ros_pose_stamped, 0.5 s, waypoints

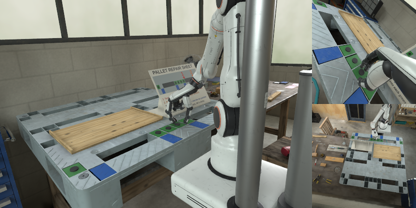R 445 -151 1010, 1 0 -100, 86 51 1, 38, tips 21 36 176, 34 96 178, 9 94 178, -14 55 91, -31 57 82. Base. Camera -250 589 1396, 73 -62 -28, -66 -75 -6
pose: {position: {x: 0.4447, y: -0.1513, z: 1.0101}, orientation: {x: 0.496, y: 0.868, z: 0.001, w: 0.003}}
gripper: {position: 0.0375}
thumb: {thumb_x: 0.0211, thumb_y: 0.0358, thumb_z: 0.1763}
index: {index_x: 0.0336, index_y: 0.0956, index_z: 0.1776}
middle: {middle_x: 0.0091, middle_y: 0.0937, middle_z: 0.1778}
ring: {ring_x: -0.0139, ring_y: 0.0552, ring_z: 0.0905}
little: {little_x: -0.0310, little_y: 0.0571, little_z: 0.0822}
base: {forward: 0.0000, left: 0.0000, turn_left: 0.000}

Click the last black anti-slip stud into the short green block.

pose: {position: {x: 0.4352, y: -0.1561, z: 0.9984}, orientation: {x: 0.496, y: 0.869, z: 0.000, w: 0.002}}
gripper: {position: 0.0341}
thumb: {thumb_x: 0.0216, thumb_y: 0.0385, thumb_z: 0.1764}
index: {index_x: 0.0336, index_y: 0.0939, index_z: 0.1782}
middle: {middle_x: 0.0091, middle_y: 0.0938, middle_z: 0.1777}
ring: {ring_x: -0.0138, ring_y: 0.0565, ring_z: 0.0940}
little: {little_x: -0.0300, little_y: 0.0551, little_z: 0.0842}
base: {forward: 0.0001, left: -0.0001, turn_left: 0.000}
